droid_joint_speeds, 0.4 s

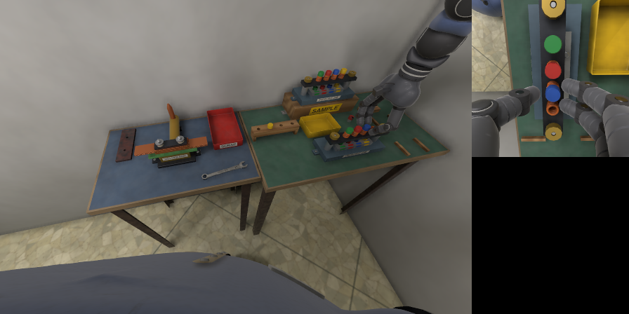R joints 130 45 -130 115 -70 21 130, 690 -310 125, 0 1 -100, 91 41 0, 27, tips 0 -26 177, 15 24 178, -15 24 178. Torso joints 549. Base. Camera 127 14 556, 57 16 -80, 27 -96 -1

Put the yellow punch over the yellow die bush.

[0.03, 0.00, 0.02, -0.01, -0.03, 0.03, -0.01, 0.81, 0.000, 0.000, 0.000, 0.000, 0.000, 0.000, 0.000, -0.002, 0.000, 0.000, 0.000, 0.000, 0.000]
